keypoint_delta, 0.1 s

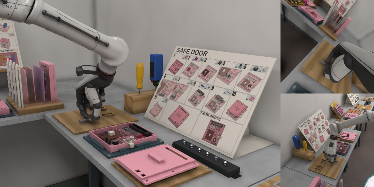R -180 354 1003, -1 100 0, -62 0 79, 0, tips 24 53 155, 26 79 156, 9 61 98, -14 57 88, -30 57 79. Base. Camera 362, 0 25 97, 100 -1 0

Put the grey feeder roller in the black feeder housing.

R501486500t501504498i501497498m500500496r500501496l500501497 B500500500
